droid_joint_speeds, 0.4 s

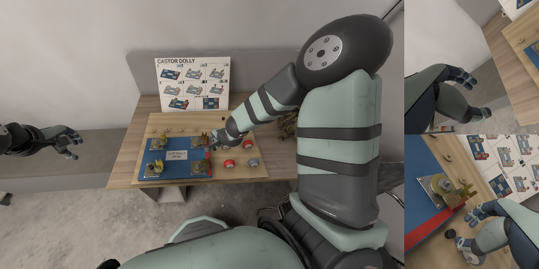R joints 141 7 18 130 21 24 6, 460 -159 64, 0 0 -100, 100 0 0, 28, tips 13 19 104, 20 60 105, 5 59 105, -8 34 55. L joints 168 59 44 130 76 -7 -18, 417 302 251, 0 0 -100, -98 -18 0, 45, tips 12 -10 105, 19 -68 105, 5 -68 106, -8 -34 55. Torso joints 617. Base. Camera 127 -15 593, 60 -14 -79, -22 -97 0

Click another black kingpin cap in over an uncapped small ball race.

[-0.07, -0.01, -0.01, -0.03, -0.01, 0.04, 0.00, 0.68, 0.000, 0.006, 0.000, 0.000, -0.007, 0.000, 0.000, -0.005, 0.000, 0.000, 0.000, 0.000, 0.00, 0.00, 0.00, 0.00, 0.00, 0.00, 0.00, 0.44, 0.000, 0.000, 0.000, 0.000, 0.000, 0.000, 0.000, 0.000, 0.000, 0.000, 0.000, 0.000, 0.000, 0.000, 0.000, 0.000]
